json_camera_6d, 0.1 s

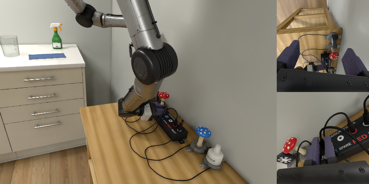R 107 83 849, 92 9 39, 18 77 -61, 12. L 9 -215 1050, -1 91 41, 99 -5 14, 94. Base. Camera 1375, 8 -89 -45
{"right": {"position": [0.107, 0.083, 0.849], "rotation": [0.355, -0.630, -0.691, 0.184, 0.772, -0.609], "gripper": 0.012}, "left": {"position": [0.009, -0.215, 1.050], "rotation": [-0.150, -0.406, 0.901, 0.989, -0.050, 0.142], "gripper": 0.094}, "base": [0.000, 0.000, 0.000]}

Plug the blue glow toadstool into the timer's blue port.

{"right": {"position": [0.125, 0.085, 0.860], "rotation": [0.256, -0.824, -0.505, 0.328, 0.565, -0.757], "gripper": 0.000}, "left": {"position": [0.009, -0.215, 1.050], "rotation": [-0.150, -0.406, 0.902, 0.989, -0.051, 0.142], "gripper": 0.094}, "base": [0.000, 0.000, 0.000]}
